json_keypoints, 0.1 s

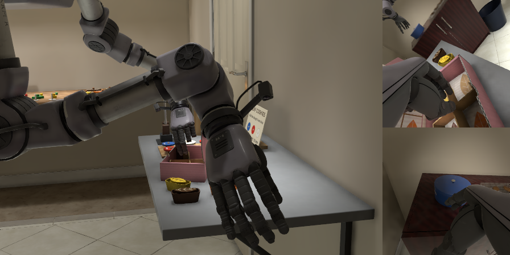R 480 -304 991, 50 -7 -86, -11 -99 2, 96, tips 15 -12 123, 26 105 124, 5 106 125, -16 106 122, -40 102 103. L 257 527 854, 19 -6 -98, -5 100 -7, 12, tips 15 -33 125, 22 -60 125, 5 -61 125, -11 -40 66, -27 -37 60. Base. Camera 421 -911 1247, -9 97 -21, 100 9 -3
{"right": {"points": [419.6, -295.3, 1094.2, 486.1, -246.1, 989.7, 472.9, -361.4, 991.4], "thumb": [15.0, -12.1, 123.1], "index": [25.9, 105.4, 124.4], "middle": [5.0, 106.3, 125.3], "ring": [-16.1, 106.2, 121.7], "little": [-39.7, 102.0, 103.2]}, "left": {"points": [233.2, 534.4, 972.0, 255.6, 542.9, 853.3, 257.4, 511.0, 855.7], "thumb": [15.1, -33.3, 124.6], "index": [21.6, -60.1, 125.4], "middle": [5.0, -60.6, 125.1], "ring": [-11.3, -39.9, 65.7], "little": [-27.0, -37.5, 59.6]}, "base": [0.0, 0.0, 0.000]}

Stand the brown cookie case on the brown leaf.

{"right": {"points": [419.5, -295.1, 1094.2, 486.0, -246.0, 989.6, 472.8, -361.2, 991.5], "thumb": [15.0, -12.0, 123.1]}, "left": {"points": [232.4, 535.4, 996.9, 254.9, 543.5, 878.3, 256.6, 511.6, 880.7], "thumb": [15.2, -33.4, 124.6], "index": [22.1, -59.9, 125.5], "ring": [-11.5, -39.9, 65.8], "little": [-27.3, -37.5, 58.8]}, "base": [0.0, 0.2, 0.000]}
